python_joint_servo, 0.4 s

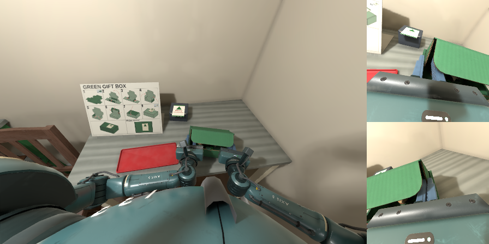R joints 25 37 -71 111 -43 -67 95, 488 -131 886, 97 0 -22, -1 -100 -7, 2. L joints 22 20 -71 104 -50 -77 88, 476 56 888, 97 9 -21, 10 -99 5, 20. Torso joints 436. Base. Head 12 45. Camera 108 17 1366, 69 15 -71, 21 -98 0
right.servo_j([0.428, 0.652, -1.244, 1.943, -0.758, -1.169, 1.653])
right.gripper.move(0.002)
left.servo_j([0.379, 0.354, -1.237, 1.819, -0.876, -1.339, 1.538])
left.gripper.move(0.020)
torso.move(0.436)
base.move(0.000, 0.000, 0.000)
head.move(0.209, 0.787)

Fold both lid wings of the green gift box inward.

right.servo_j([0.429, 0.651, -1.242, 1.941, -0.745, -1.171, 1.648])
right.gripper.move(0.000)
left.servo_j([0.332, 0.397, -1.256, 1.911, -0.905, -1.362, 1.517])
head.move(0.211, 0.787)
